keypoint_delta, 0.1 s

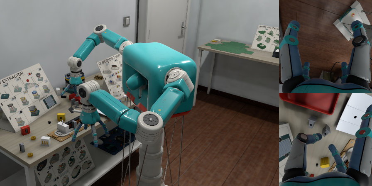R -378 810 1731, -1 100 0, 46 1 -89, 26, tips 0 -20 123, 93 0 111, 0 20 123, -95 0 110. L -181 694 1064, 0 100 0, -44 0 90, 126, tips 0 73 123, 73 0 123, 0 -73 123, -73 0 123. Base. Camera 912, 2 41 91, 100 -4 0

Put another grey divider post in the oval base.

R499510500502499496499499504t500500500i503500497m500500500r498500498 L499500499501501501501501501 B500500500
